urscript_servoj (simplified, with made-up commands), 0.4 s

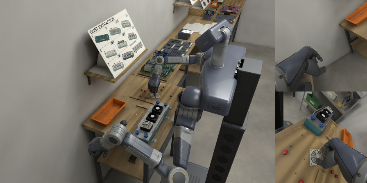R joints 66 71 -94 83 108 -76 -82, 434 -254 33, 0 0 -100, -6 100 0, 12, tips 15 27 125, 15 65 126, 6 44 74, -10 41 66, -22 39 60. L joints 93 59 -61 101 65 -84 -7, 418 464 153, -1 0 -100, -100 1 1, 11, tips 15 -29 125, 15 -65 126, 7 -44 74, -10 -40 66, -21 -39 60. Torso joints 552. Base. Camera -69 1030 1064, 36 -72 -59, -90 -45 -1
right: servoj([1.1583, 1.2310, -1.6393, 1.4442, 1.8846, -1.3323, -1.4322])
right: rq_move(223)
right: set_thumb([0.015, 0.027, 0.125])
right: set_index([0.015, 0.065, 0.126])
right: set_middle([0.006, 0.044, 0.074])
right: set_ring([-0.010, 0.041, 0.066])
right: set_little([-0.022, 0.039, 0.060])
left: servoj([1.6204, 1.0303, -1.0694, 1.7646, 1.1414, -1.4626, -0.1306])
left: rq_move(227)
left: set_thumb([0.015, -0.029, 0.125])
left: set_index([0.015, -0.065, 0.126])
left: set_middle([0.007, -0.044, 0.074])
left: set_ring([-0.010, -0.040, 0.066])
left: set_little([-0.021, -0.039, 0.060])
set_torso([0.552])
set_base([0.000, 0.000, 0.0000])

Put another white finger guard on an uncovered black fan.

right: servoj([1.1563, 1.2069, -1.6590, 1.4243, 1.8698, -1.3152, -1.4557])
right: rq_move(255)
right: set_thumb([0.015, 0.035, 0.125])
right: set_index([0.017, 0.053, 0.126])
left: servoj([1.6195, 1.0309, -1.0695, 1.7645, 1.1411, -1.4627, -0.1297])
left: rq_move(228)
left: set_thumb([0.016, -0.029, 0.124])
set_base([0.000, 0.000, 0.0002])
